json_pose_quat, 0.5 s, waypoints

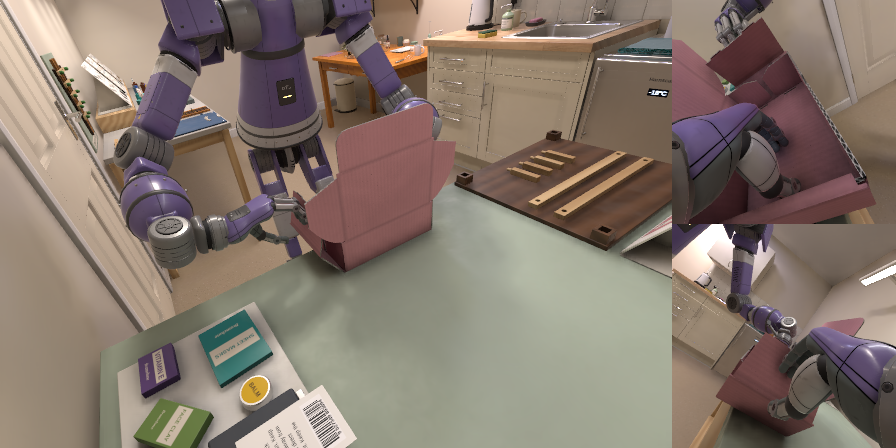R 436 -167 880, -4 67 -74, -5 74 67, 41, tips 14 18 125, 21 74 125, 4 75 126, -13 76 121. L 430 66 797, 0 0 -100, -20 98 0, 48, tips 15 -15 124, 21 -79 125, 4 -78 125, -13 -78 121. Base. Camera 1016 -284 1261, -78 29 -56, 43 89 -14
{"right": {"position": [0.436, -0.167, 0.880], "rotation": [0.010, 0.030, -0.933, -0.360], "gripper": 0.041, "thumb": [0.014, 0.018, 0.125], "index": [0.021, 0.074, 0.125], "middle": [0.004, 0.075, 0.126], "ring": [-0.013, 0.076, 0.121]}, "left": {"position": [0.430, 0.066, 0.797], "rotation": [0.001, -0.099, 0.995, -0.002], "gripper": 0.048, "thumb": [0.015, -0.015, 0.124], "index": [0.021, -0.079, 0.125], "middle": [0.004, -0.078, 0.125], "ring": [-0.013, -0.078, 0.121]}, "base": [0.000, 0.000, 0.000]}

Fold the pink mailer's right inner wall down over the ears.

{"right": {"position": [0.434, -0.115, 0.869], "rotation": [0.012, 0.027, -0.912, -0.409], "gripper": 0.042, "thumb": [0.014, 0.019, 0.125], "index": [0.021, 0.075, 0.125], "ring": [-0.012, 0.075, 0.122]}, "left": {"position": [0.428, 0.067, 0.791], "rotation": [0.000, -0.099, 0.995, -0.002], "gripper": 0.033, "thumb": [0.016, -0.018, 0.125], "index": [0.021, -0.077, 0.125], "middle": [0.003, -0.078, 0.125]}}
